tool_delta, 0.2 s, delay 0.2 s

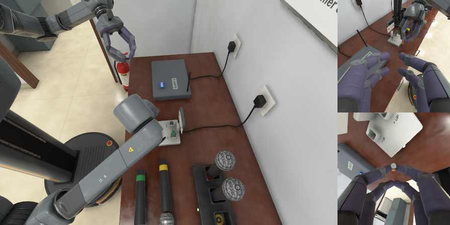R -104 565 342, -4 87 48, -64 35 -68, 8, tips 22 -13 176, 22 14 176, -22 8 175, -22 -8 175. L -190 436 581, 48 62 -63, -80 0 -60, 21, tips 22 20 176, 22 -20 176, -22 -20 176, -22 20 176. Camera 1517, -1 84 54, 100 1 0

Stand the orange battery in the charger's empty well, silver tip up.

R510494495493518471492t500505498i500492497m500495498r500505498 L500500500500500500501t500500500i500500500m500500500r500500500
